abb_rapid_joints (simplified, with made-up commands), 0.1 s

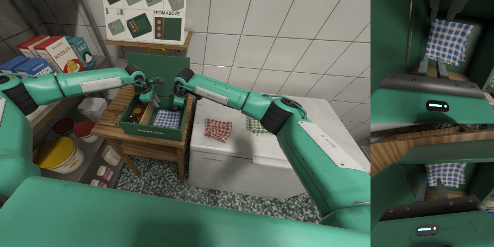R joints 74 3 -83 72 -112 72 154, 659 145 123, 20 26 -94, -97 -5 -22, 22. L joints 84 50 -97 95 -94 59 -45, 660 250 124, 22 -25 -94, -98 -2 -22, 22. Torso joints 719. Base. Head 9 52. Camera 131 14 653, 61 9 -79, 15 -99 0
T_ROB_R: MoveAbsJ [74.3,2.6,-83.0,71.6,-112.1,72.0,154.5], v10, fine, tool0;
T_ROB_R: g_MoveTo 22.4;
T_ROB_L: MoveAbsJ [84.0,50.0,-97.2,94.5,-93.5,59.3,-45.4], v10, fine, tool0;
T_ROB_L: g_MoveTo 21.5;
Set_torso [719.1];
Set_base [0.0,0.0,0.0];
Set_head [8.6,51.6];

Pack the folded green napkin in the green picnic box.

T_ROB_R: MoveAbsJ [76.1,3.6,-81.3,74.3,-109.1,75.7,155.1], v200, fine, tool0;
T_ROB_L: MoveAbsJ [87.8,50.8,-97.9,96.7,-89.9,62.7,-44.4], v200, fine, tool0;
Set_torso [717.5];
Set_base [0.0,0.1,0.0];
